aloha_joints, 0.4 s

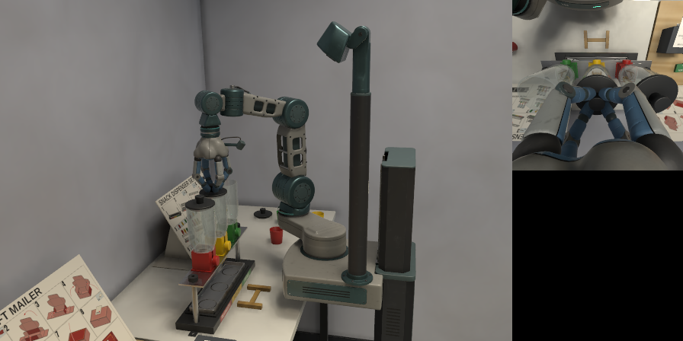R joints 41 -87 -6 91 4 94 -5, 392 98 380, 1 1 -100, 69 72 1, 17, tips 0 -18 156, 16 0 157, 0 18 157, -20 0 156. Torso joints 584. Base. Camera -183 1470 851, 29 -92 -28, -96 -29 -4
[0.712, -1.511, -0.109, 1.592, 0.076, 1.645, -0.087, 0.10, 0.000, -0.018, 0.156, 0.016, 0.000, 0.157, 0.000, 0.018, 0.157, -0.020, 0.000, 0.156, 0.584, 0.000, 0.000, 0.000]

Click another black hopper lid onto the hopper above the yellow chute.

[0.714, -1.533, -0.101, 1.633, 0.170, 1.608, -0.161, 0.01, 0.000, 0.000, 0.147, -0.010, 0.000, 0.140, -0.001, -0.010, 0.140, 0.008, 0.000, 0.140, 0.583, 0.000, 0.000, 0.000]
